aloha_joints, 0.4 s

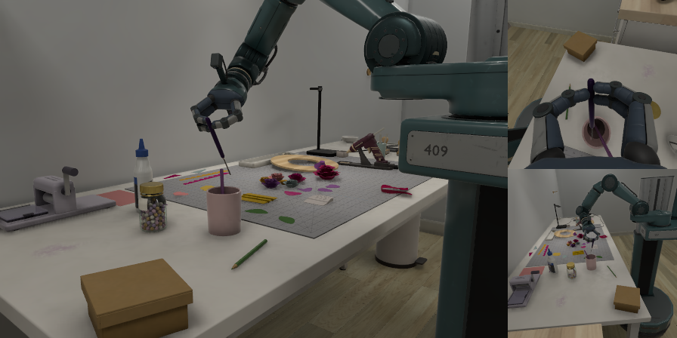R joints 85 4 42 99 52 76 -53, 252 -421 220, 76 32 -57, 40 -92 1, 4, tips 0 -10 109, 10 8 109, -10 7 109. Torso joints 693. Camera 714 191 289, -67 -72 -19, -73 69 0
[1.480, 0.065, 0.731, 1.721, 0.908, 1.319, -0.924, 0.03, 0.000, -0.010, 0.109, 0.010, 0.008, 0.109, -0.010, 0.007, 0.109, 0.693]

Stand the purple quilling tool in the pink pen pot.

[1.507, 0.073, 0.913, 1.591, 1.011, 1.470, -0.993, 0.00, 0.000, -0.006, 0.106, 0.010, 0.005, 0.107, -0.010, 0.003, 0.107, 0.693]
